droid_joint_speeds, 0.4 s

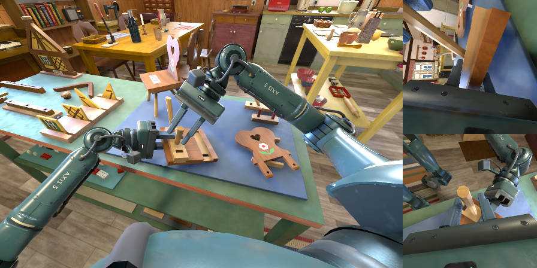R joints 60 41 -44 110 -73 87 -75, 396 -71 148, -17 68 -71, 69 60 41, 34. L joints 43 22 -48 94 -84 54 -141, 462 -76 62, 0 -95 -32, 1 32 -95, 29. Torso joints 242. Base. Head -20 43. Camera 107 -28 416, 69 -25 -68, -34 -94 0

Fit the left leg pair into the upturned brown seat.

[0.14, 0.12, 0.13, -0.03, 0.20, 0.16, 0.04, 0.57, 0.00, 0.00, 0.00, 0.00, 0.00, 0.00, 0.00, 0.99, 0.000, 0.000, 0.000, 0.000, 0.00, 0.00]
